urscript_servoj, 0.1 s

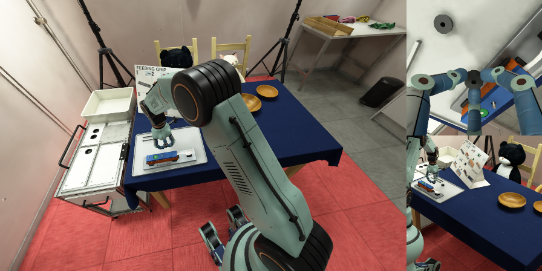R joints -14 34 86 -3 48 -154, 523 133 68, 0 1 -100, -98 18 0, 20, tips 0 -18 146, 15 9 146, -16 9 146. Torso joints 164. Camera 47 173 679, 55 -31 -78, -48 -87 0
servoj([-0.2383, 0.5926, 1.5095, -0.0546, 0.8463, -2.6885])
rq_move(219)
set_thumb([0.000, -0.018, 0.146])
set_index([0.015, 0.009, 0.146])
set_middle([-0.016, 0.009, 0.146])
set_torso([0.164])

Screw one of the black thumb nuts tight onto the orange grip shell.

servoj([-0.2929, 0.5566, 1.5015, -0.0649, 0.8940, -2.7695])
rq_move(246)
set_thumb([0.000, -0.009, 0.142])
set_index([0.002, 0.002, 0.139])
set_middle([-0.003, 0.002, 0.139])
